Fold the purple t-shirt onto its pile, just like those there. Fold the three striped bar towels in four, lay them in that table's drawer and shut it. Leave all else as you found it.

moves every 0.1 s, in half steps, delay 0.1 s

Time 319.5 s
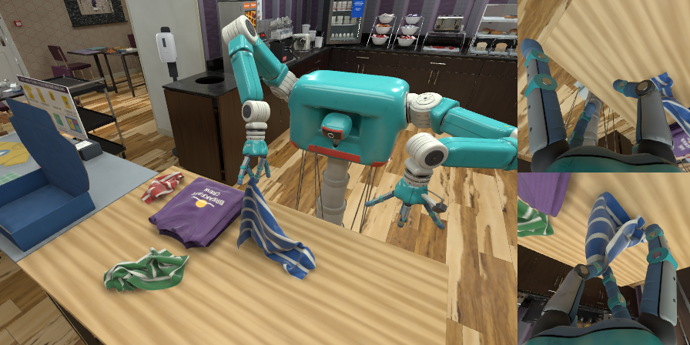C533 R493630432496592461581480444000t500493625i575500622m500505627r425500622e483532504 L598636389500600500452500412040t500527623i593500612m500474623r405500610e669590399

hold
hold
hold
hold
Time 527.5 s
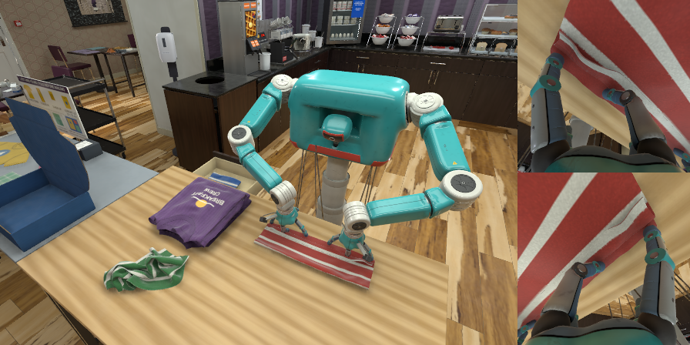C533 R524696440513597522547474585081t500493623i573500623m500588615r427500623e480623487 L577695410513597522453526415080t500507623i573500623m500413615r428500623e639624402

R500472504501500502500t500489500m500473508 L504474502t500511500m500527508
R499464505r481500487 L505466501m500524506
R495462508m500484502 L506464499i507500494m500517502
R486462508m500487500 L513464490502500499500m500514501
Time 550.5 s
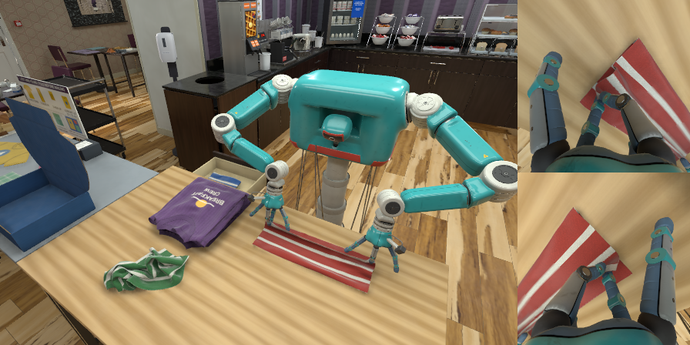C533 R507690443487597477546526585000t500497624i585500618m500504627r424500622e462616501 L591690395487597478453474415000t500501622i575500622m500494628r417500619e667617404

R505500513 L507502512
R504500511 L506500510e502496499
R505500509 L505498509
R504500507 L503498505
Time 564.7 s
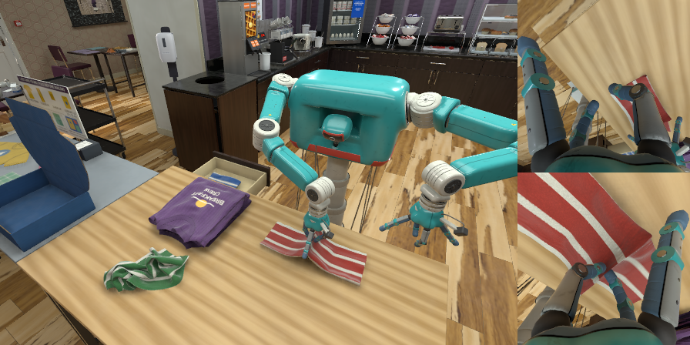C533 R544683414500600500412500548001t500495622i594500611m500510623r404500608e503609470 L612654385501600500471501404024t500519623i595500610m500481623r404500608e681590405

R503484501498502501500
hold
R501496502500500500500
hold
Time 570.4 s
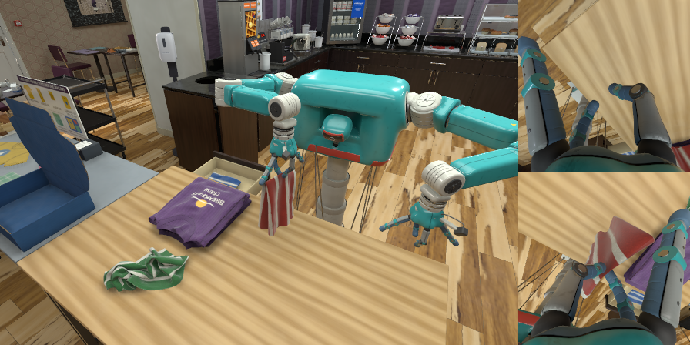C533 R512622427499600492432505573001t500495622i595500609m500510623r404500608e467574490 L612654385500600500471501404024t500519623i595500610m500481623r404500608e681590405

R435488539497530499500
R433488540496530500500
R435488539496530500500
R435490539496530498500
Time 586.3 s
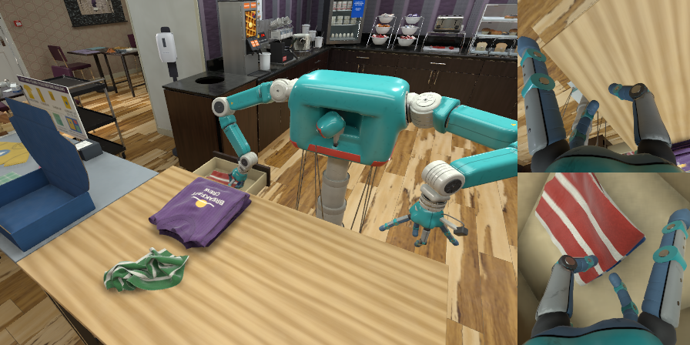C533 R461723555457586526574550455027t500480623i595500609m500520623r404500608e454619572 L612654385500600500471501404024t500519623i595500610m500481623r404500608e681590405

R500498500
hold
R504498498496500498500
R510498496492500490500
R516496494490500480500e500480520
R520496490486500474500e504476530
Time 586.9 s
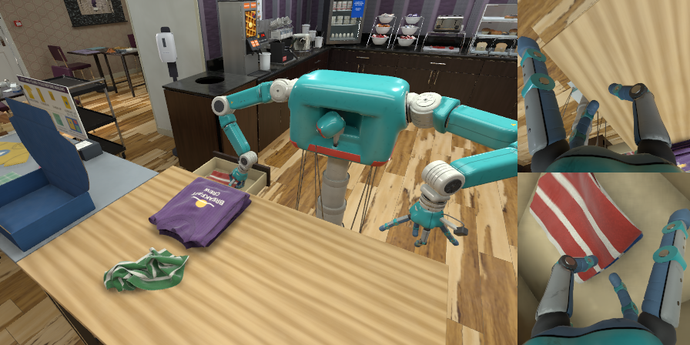C533 R463723554463591521577542453027t500480623i595500609m500520623r404500608e454617574 L612654385501600500471501404024t500519623i595500610m500481623r404500608e681590405

R524496486482498472500e504474530
R526496486482498470500e504474526
R522492488484500472500e504474524
R512486492486500478500e504474522
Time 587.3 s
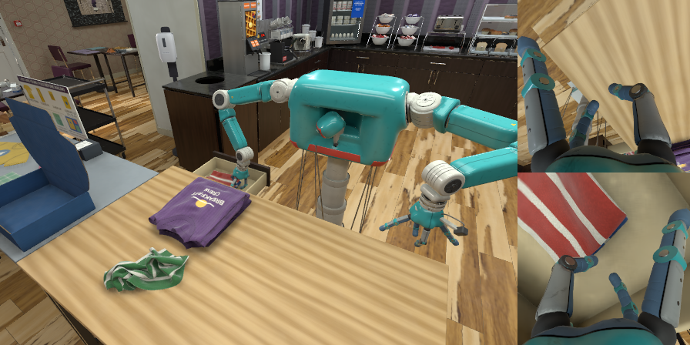C533 R468723550483598510584519449027t500480623i595500609m500520623r404500608e455611580 L612654385500600500471500404024t500519623i595500610m500481623r404500608e681590405

R504476498490500484500e502468520
R498458502494500490500e500456518
R494446504496500494500e500444520
R494442506496498496500e500442512
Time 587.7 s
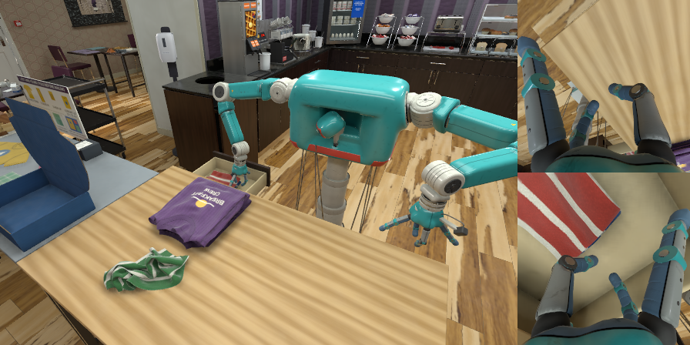C533 R468715550492600504585509449027t500480623i595500609m500520623r404500608e455602585 L612654385501600500471501404024t500519623i595500610m500481623r404500608e681590405

R492444506498498496500e500442508
R486450506498496496500e500442502 Le500498500
R482454510498494496500
R480456512498494498500
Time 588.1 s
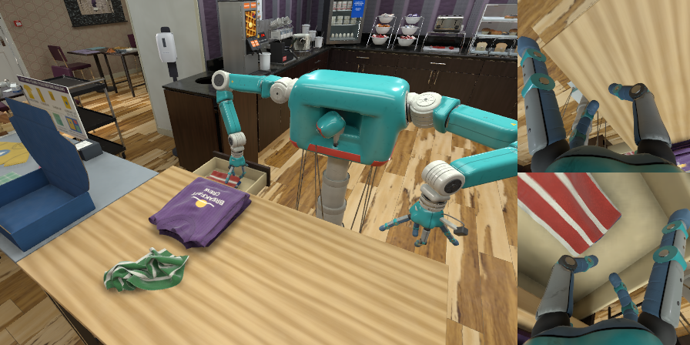C533 R466704552495600502587505451027t500480623i595500609m500520623r404500608e455589585 L612654385501600500471500404024t500519623i595500610m500481623r404500608e680590405

R476456514498494498500
R472456516498494496500
R470458516498494496500
R470460518500494498500
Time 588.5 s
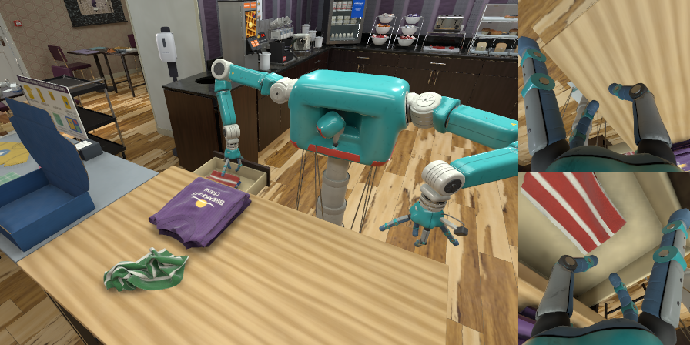C533 R460695555497600500589503455027t500480623i595500609m500520623r404500608e457576584 L612654385500600500471500404024t500519623i595500610m500481623r404500608e680590405

R470460520500494498500
R468458520498494496500
R470458518498494496500
R472460516500492498500
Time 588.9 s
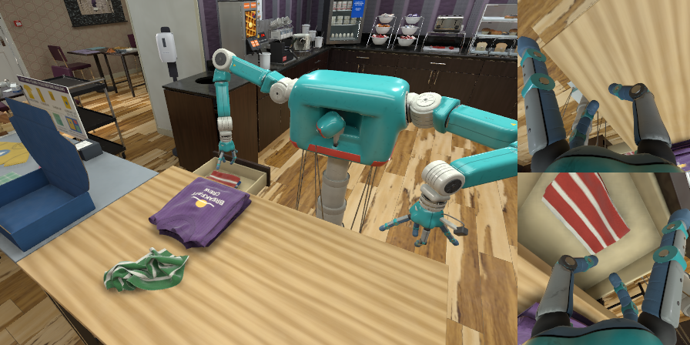C533 R453687559499600500591501459027t500480623i595500609m500520623r404500608e460565583 L612654385501600500471500404024t500519623i595500610m500481623r404500608e680590405

R472460514500492500500
R470460512500492500500
R468462510500490500500
R468462508500490498500
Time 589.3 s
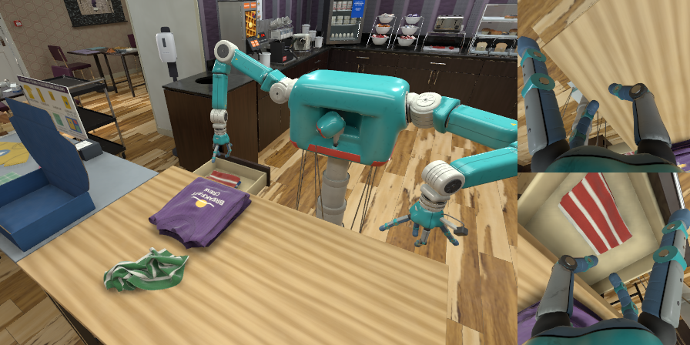C533 R447679561499600500594501465027t500480623i595500609m500520623r404500608e463557581 L612654385500600500471500404024t500519623i595500610m500481623r404500608e680590405

R466462508500490498500
R466462508500490500500
R468464506500490500500
R468466504500490500500
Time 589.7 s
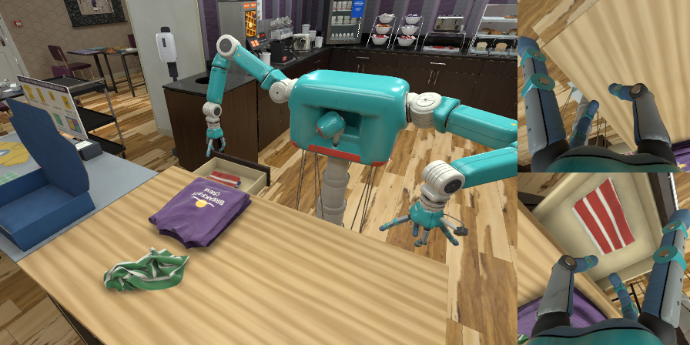C533 R439671563500600500596500471027t500480623i595500609m500520623r404500608e466553582 L612654385500600500471501404024t500519623i595500610m500481623r404500608e680590405

R474472504500492500500
R482480504500494500500
R488486502
hold
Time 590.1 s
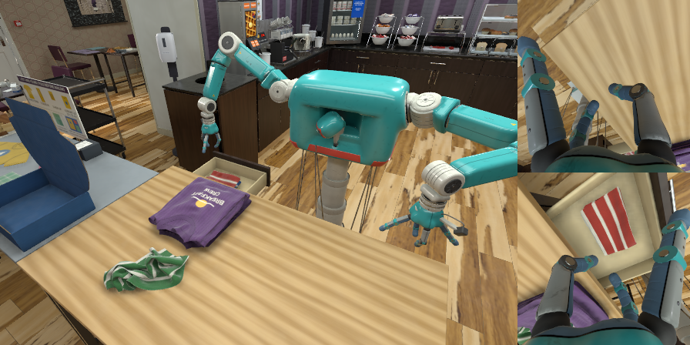C533 R435667563500600500597500476027t500480623i595500609m500520623r404500608e467551583 L612654385500600500471500404024t500519623i595500610m500481623r404500608e680590405

hold
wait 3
R500500502
hold
hold
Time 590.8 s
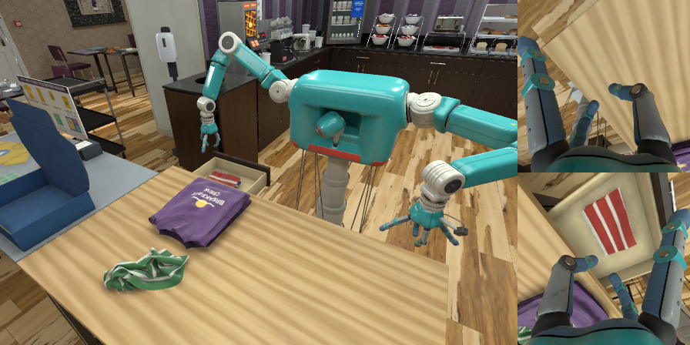C533 R434667563500600500597500476027t500480623i595500609m500520623r404500608e467552583 L612654385500600500471500404024t500519623i595500610m500481623r404500608e680590405

hold
E507499
E531495
E564490
E597485
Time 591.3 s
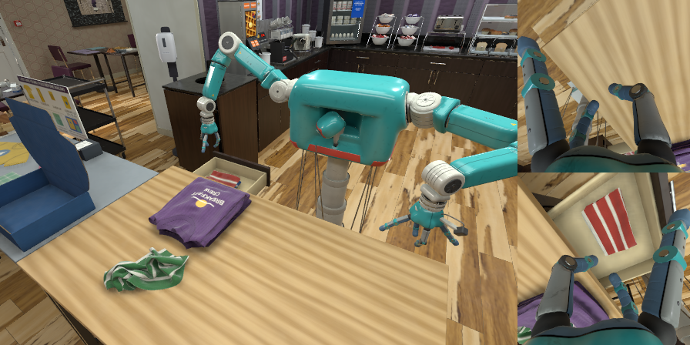C533 R434667563500600500597500476027t500480623i595500609m500520623r404500608e467552583 L612654385500600500471500404024t500519623i595500610m500481623r404500608e680590405

E619482
E624481
E612483
E583487
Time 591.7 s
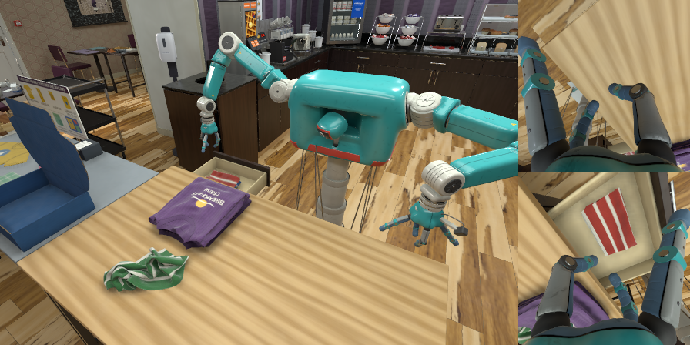C533 R434667563500600500597500476027t500480623i595500609m500520623r404500608e467552583 L612654385500600500471500404024t500519623i595500610m500481623r404500608e680590405

hold
hold
hold
hold
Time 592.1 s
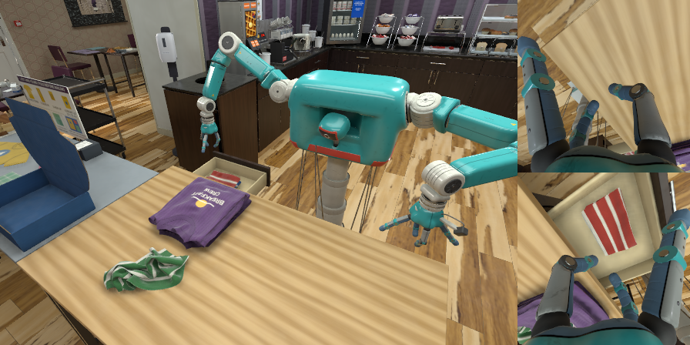C533 R434667563500600500597500476027t500480623i595500609m500520623r404500608e467552583 L612654385500600500471500404024t500519623i595500610m500481623r404500608e680590405

hold
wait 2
R500484486499492501500t500498500m500502500
R498466467499482504500
R497452452499474504500t500498500
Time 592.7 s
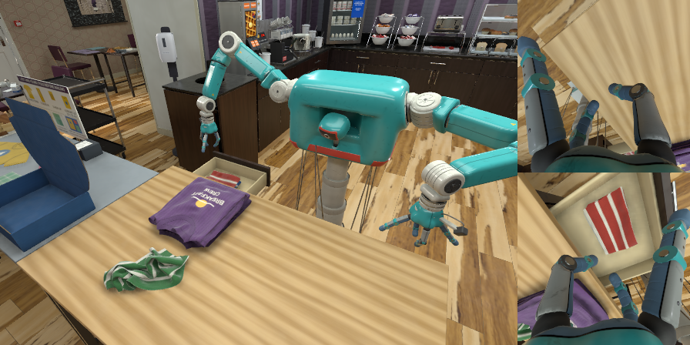C533 R434664560498600499598501482029t500479623i595500609m500521623r404500608e469550583 L612654385501600500471500404024t500519623i595500610m500481623r404500608e680590405

R495446442499470504500
R494448435497468506500
R494454435499468507500
R494464435499468507500e496508504
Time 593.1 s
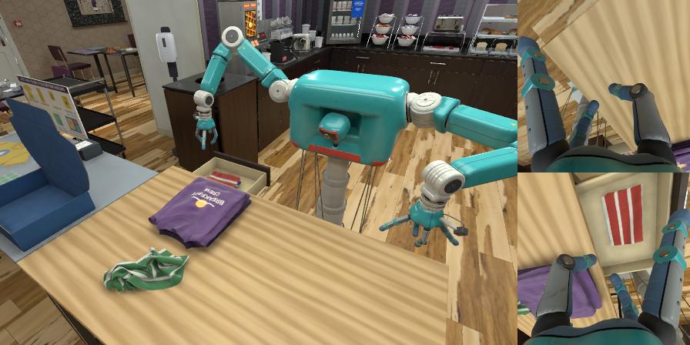C533 R433653546494600497600506505031t500478623i595500609m500522624r404500608e471547582 L612654385501600500471500404024t500519623i595500610m500481623r404500608e680590405

R494476432499468504500
R494486429497470503500
R494492429499472501500
R494494427500472503500
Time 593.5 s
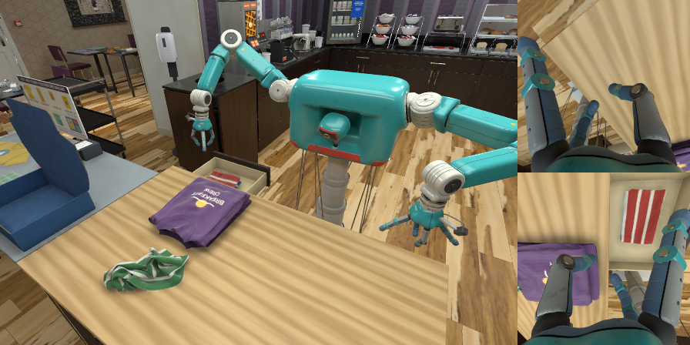C533 R431650531493600495596508528031t500478623i595500609m500522624r404500608e466553582 L612654385500600500471500404024t500519623i595500610m500481623r404500608e680590405

R492494425500472503500
R494496424500472500500
R495496422500472500500
R495496422499472501500
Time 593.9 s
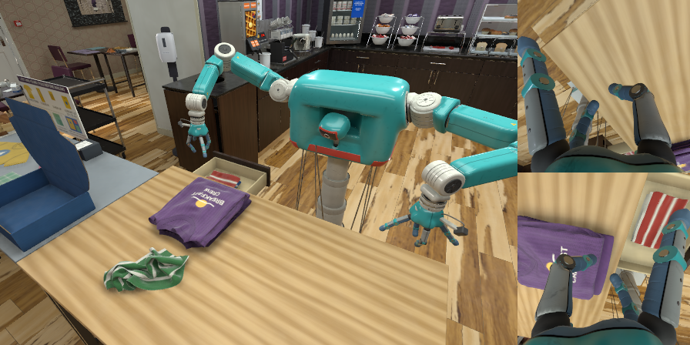C533 R430649514494600494587509548031t500478623i595500609m500522624r404500608e457568580 L612654385500600500471500404024t500519623i595500610m500481623r404500608e681590405

R494496421499472501500
R494496421499472501500
R494496421500472500500
R496498421500470500500
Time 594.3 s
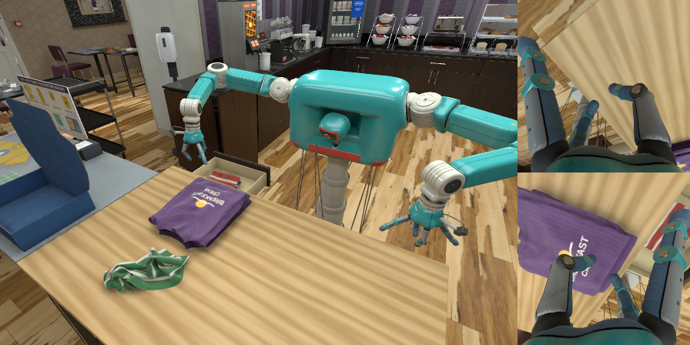C533 R428649496495600492575509566031t500478623i595500609m500522624r404500608e449586570 L612654385500600500471500404024t500519623i595500610m500481623r404500608e681590405

R498498422499470501500
R498498425500472503500
R498500425500472503500
R498506425501472501500
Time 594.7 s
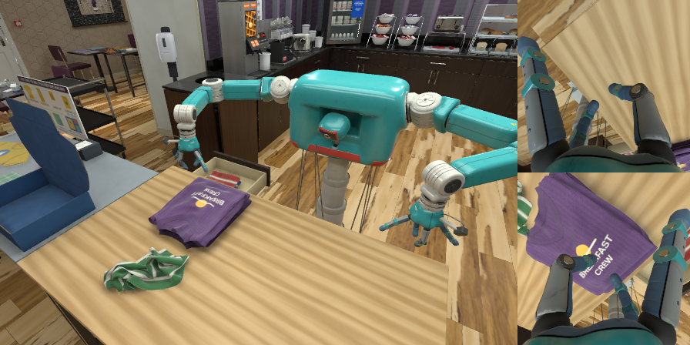C533 R427649479495599491558510581031t500478623i595500609m500522624r404500608e445596555 L612654385500600500471500404024t500519623i595500610m500481623r404500608e681590405

R498510425501472501500
R498514425503472503500
R499518426501472504500
R501520425500472503500
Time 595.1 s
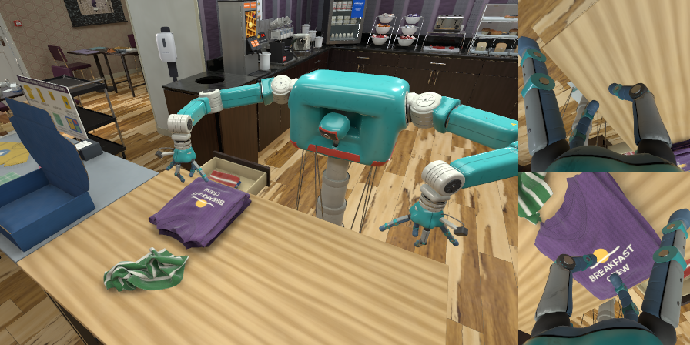C533 R426653462496600492540509591031t500478623i595500609m500522624r404500608e445602537 L612654385500600500471500404024t500519623i595500610m500481623r404500608e681590405

R501522428501472501500
R501522434501474501500
R502522441500476503500
R502516455500482503500
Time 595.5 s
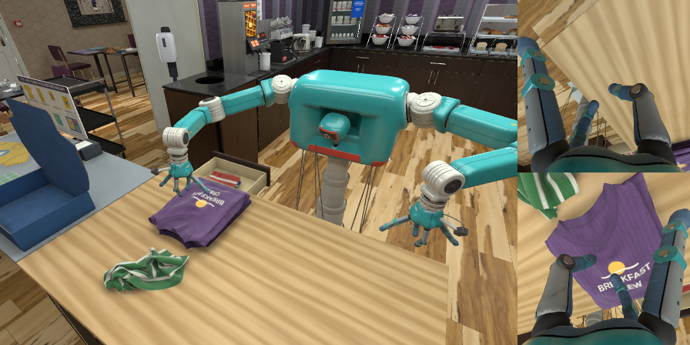C533 R426658447496600493521508598031t500478623i595500609m500522624r404500608e449605521 L612654385501600500471500404024t500519623i595500610m500481623r404500608e681590405

R501510467500488503500
R501504484499494501500
hold
R500498503500500500500
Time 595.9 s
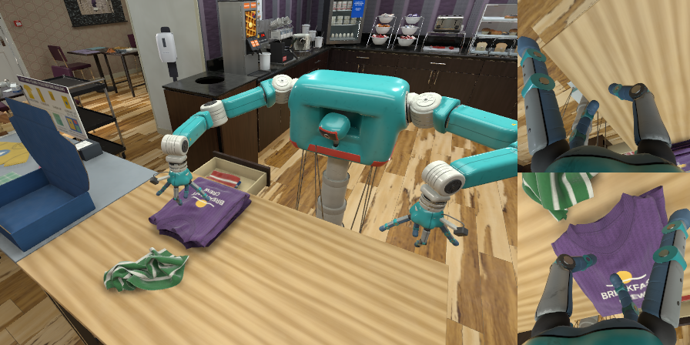C533 R427660443496600492515508599031t500478623i595500609m500522624r404500608e451606516 L612654385501600500471501404024t500519623i595500610m500481623r404500608e680590405

hold
hold
B501500501
R500496503 B510500511
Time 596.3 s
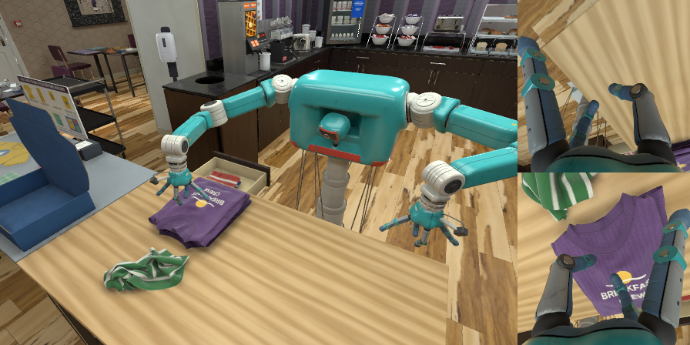C533 R427660443496600492515508599031t500478623i595500609m500522624r404500608e451606516 L612654385500600500471500404024t500519623i595500610m500481623r404500608e680590404

B525501528
R500502492 L500502494 B538502546
B543501553
B541502550
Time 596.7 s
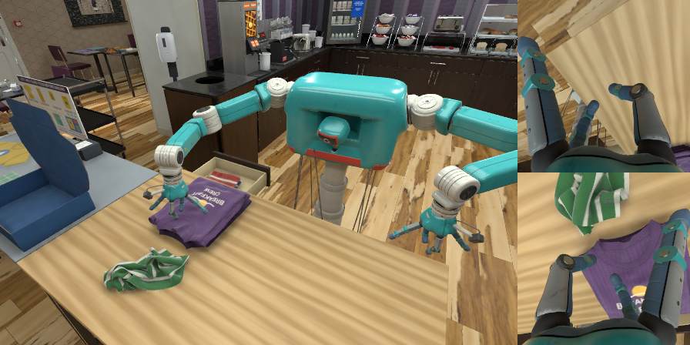C533 R429660412497600492504508600031t500478623i595500609m500522624r404500608e445606487 L620654376501600501482501402024t500519623i595500610m500481623r404500608e686590403

B530503533
B514505507
R498494511 L500494507
R498492514
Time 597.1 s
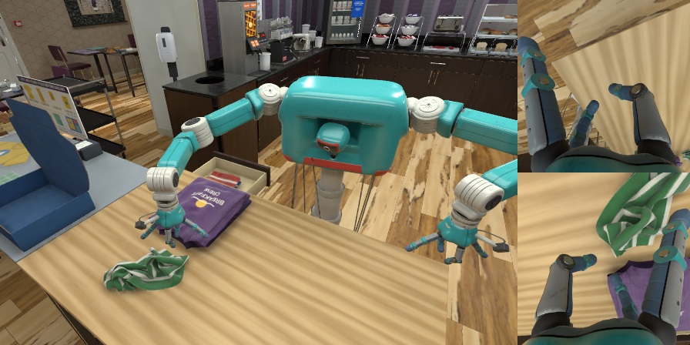C533 R431660397497600492498508600031t500478623i595500609m500522624r404500608e442606473 L623654372500600501488501401024t500519623i595500610m500481623r404500608e688590403

L500496503
hold
hold
hold
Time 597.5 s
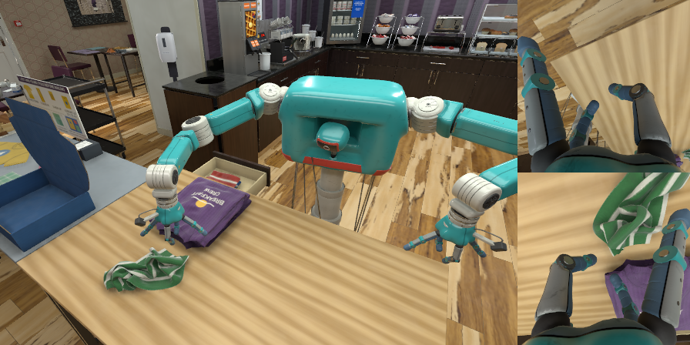C533 R431660396497600492498508600031t500478623i595500609m500522624r404500608e443606473 L623654371500600501488501401024t500519623i595500610m500481623r404500608e687590402

hold
hold
hold
R490500510500502500500t500504500i501500499m500495500 B500500500
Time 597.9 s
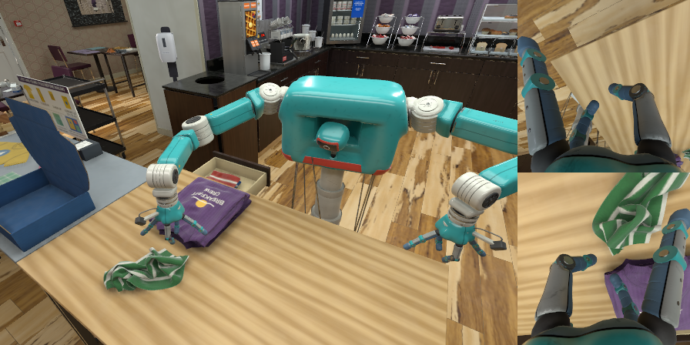C533 R431660397497600492498508600031t500478623i595500609m500522624r404500608e443606473 L623654372500600501488501401024t500519623i595500610m500481623r404500608e687590403

R477502519500506500500t500505500
R467506526500508500500t500501500m500498499
R461510528500508500500t500506498i500500499m500491496r501500501
R461516528502508499500t500501500i501500499m500499500r499500500
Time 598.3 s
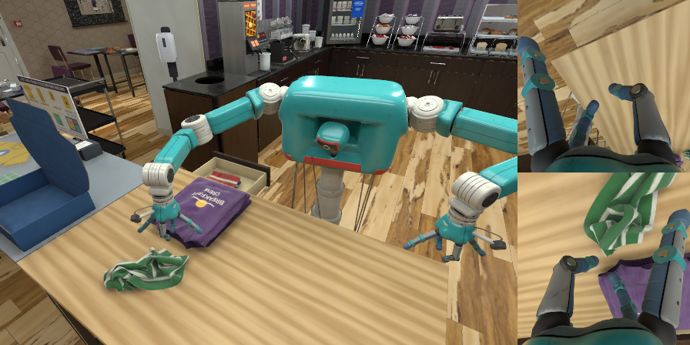C533 R424662402497600492503508600022t500482623i594500610m500517622r404500608e441606477 L623654372500600500488501401024t500519623i595500610m500481623r404500608e688590403

R464518528502510499500t500504499i501500499m500494498r501500501
R465518527500510500500t500507497i499500500m500490495r504500503
R467520526500510500500t500499501i503500497m500502501r500500501
R467524526502510499500i503500497r498500499
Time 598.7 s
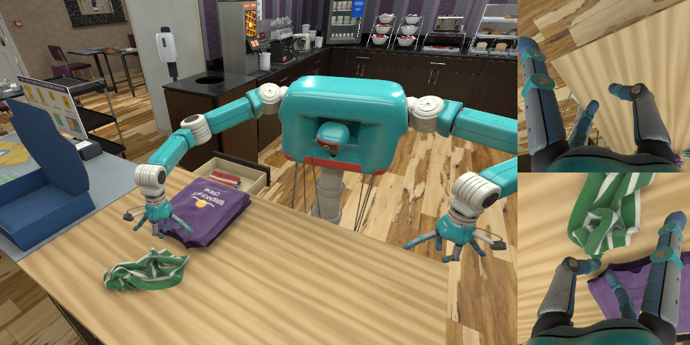C533 R416667407497600493510507599009t500487621i591500613m500510620r406500610e439608480 L623654372500600500488501401024t500519623i595500610m500481623r404500608e687590403

R469526525503510500500i505500496
R470530527503510500500
R471536525500510500500i502500498
R477538519500510500500i502500498
